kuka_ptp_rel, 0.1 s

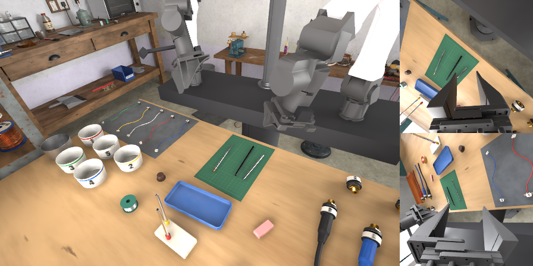R joints 28 -33 138 43 74 -116, 301 -163 174, 32 48 -82, -42 -70 -57, 75. L joints 25 -3 126 47 79 65, 271 120 108, 7 -24 -97, -62 75 -24, 44. Camera 763 246 474, -62 -48 -62, -55 83 -10

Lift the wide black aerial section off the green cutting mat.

R: PTP_REL {A1 -0.89, A2 1.91, A3 -0.95, A4 -0.26, A5 -0.82, A6 0.48}
L: PTP_REL {A1 2.38, A2 0.67, A3 -0.27, A4 -1.07, A5 2.59, A6 -0.74}
L: GRIP(39.0)
